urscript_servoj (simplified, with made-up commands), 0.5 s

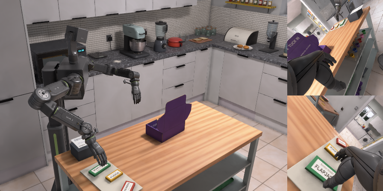R joints 69 121 -109 121 31 -35 81, 253 -567 74, 0 0 -100, 73 -69 0, 72, tips 12 -3 104, 18 82 105, 3 82 105, -11 82 102, -23 81 90. L joints 53 46 -59 104 89 -64 -37, 472 102 119, 0 -6 -100, -13 99 -5, 60, tips 13 -3 105, 18 -75 105, 4 -75 105, -11 -76 102, -23 -75 91. Torso joints 793. Base. Camera 407 -1911 1107, 6 90 -42, 100 -6 1
right: servoj([1.2125, 2.1109, -1.9050, 2.1089, 0.5474, -0.6055, 1.4141])
right: rq_move(27)
right: set_thumb([0.012, -0.003, 0.104])
right: set_index([0.018, 0.082, 0.105])
right: set_middle([0.003, 0.082, 0.105])
right: set_ring([-0.011, 0.082, 0.102])
right: set_little([-0.023, 0.081, 0.090])
left: servoj([0.9167, 0.8065, -1.0366, 1.8207, 1.5593, -1.1203, -0.6376])
left: rq_move(66)
left: set_thumb([0.013, -0.003, 0.105])
left: set_index([0.018, -0.075, 0.105])
left: set_middle([0.004, -0.075, 0.105])
left: set_ring([-0.011, -0.076, 0.102])
left: set_little([-0.023, -0.075, 0.091])
set_torso([0.793])
set_base([0.000, 0.000, 0.0000])

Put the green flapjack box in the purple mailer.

right: servoj([1.3502, 2.0139, -2.1522, 2.0132, 0.3221, -0.5796, 1.5963])
right: rq_move(54)
right: set_thumb([0.013, 0.004, 0.105])
right: set_index([0.018, 0.077, 0.105])
right: set_middle([0.003, 0.079, 0.105])
right: set_ring([-0.011, 0.078, 0.102])
right: set_little([-0.023, 0.079, 0.091])
left: rq_move(67)
left: set_thumb([0.013, -0.003, 0.104])
left: set_index([0.018, -0.076, 0.105])
left: set_little([-0.023, -0.074, 0.092])
